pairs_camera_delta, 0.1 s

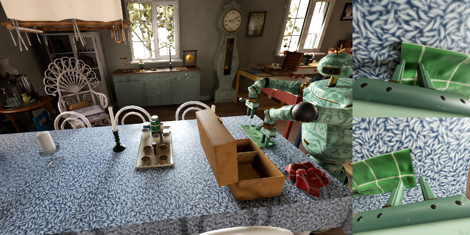R 587 -14 1319, 4 91 41, -10 -40 91, 40. L 595 171 1118, 3 90 44, -10 -44 89, 31. Base. Camera 683, -3 -90 -44

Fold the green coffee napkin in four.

R: position x=+0 y=+0 z=+0 | L: position x=+0 y=+4 z=+2
